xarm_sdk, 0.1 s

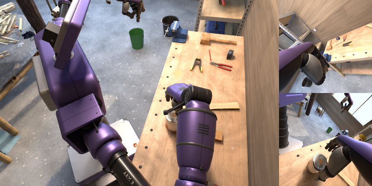R 487 -371 178, 0 -1 -100, 26 97 -1, 146, tips 26 -4 218, 37 168 219, 7 168 220, -22 169 213, -48 170 186. L 639 360 338, 17 -4 -98, -95 25 -17, 0, tips 36 -76 141, 31 -80 217, 10 -76 130, -18 -71 116, -39 -68 105. Camera 98 -839 1086, 23 58 -78, 89 -46 -8
right.set_servo_cartesian([486.6, -371.4, 178.4, -179.7, 0.3, 165.0])
right.set_gripper_position(739)
right.move_thumb(26.3, -4.0, 217.7)
right.move_index(36.8, 168.1, 219.4)
right.move_middle(6.8, 168.3, 219.6)
right.move_ring(-21.9, 169.0, 213.0)
right.move_little(-48.4, 170.1, 185.6)
left.set_servo_cartesian([639.2, 360.2, 338.4, -169.9, 0.2, -104.7])
left.set_gripper_position(0)
left.move_thumb(36.5, -76.3, 140.7)
left.move_index(30.9, -80.1, 216.7)
left.move_middle(10.5, -76.1, 129.9)
left.move_ring(-17.6, -70.7, 115.8)
left.move_little(-38.8, -67.7, 104.5)

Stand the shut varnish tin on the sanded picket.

right.set_servo_cartesian([486.9, -371.7, 169.4, -179.6, 0.2, 165.0])
right.set_gripper_position(695)
right.move_thumb(26.3, 1.0, 217.7)
right.move_index(36.8, 163.0, 219.4)
right.move_middle(6.9, 164.3, 219.6)
right.move_ring(-21.9, 165.0, 213.0)
right.move_little(-48.4, 166.1, 187.6)
left.set_servo_cartesian([639.8, 360.2, 338.0, -170.0, 0.2, -104.7])
left.move_thumb(36.3, -77.7, 140.5)
left.move_index(30.4, -83.8, 218.3)
left.move_middle(10.5, -76.1, 129.8)
left.move_little(-38.8, -67.7, 104.4)
